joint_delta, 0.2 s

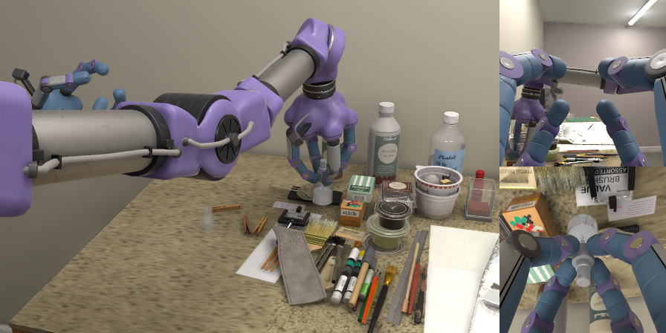R joints 65 13 32 39 -105 -10, 822 -432 88, 18 -3 -98, 83 54 14, 17, tips 0 -18 179, 19 0 179, 0 19 179, -19 0 178. L joints 38 -8 49 155 -113 81, 660 -54 288, -10 -82 57, -65 49 58, 52, tips 0 35 179, 36 0 179, 0 -36 179, -36 0 179. Camera -239 -602 601, 87 26 -42, 28 -96 -2

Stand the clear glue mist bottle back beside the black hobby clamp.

R505499484491516491485t500517490i477500486m500476486r519499489 L500500499500500500501t500500500i501500500m500500500r500500500
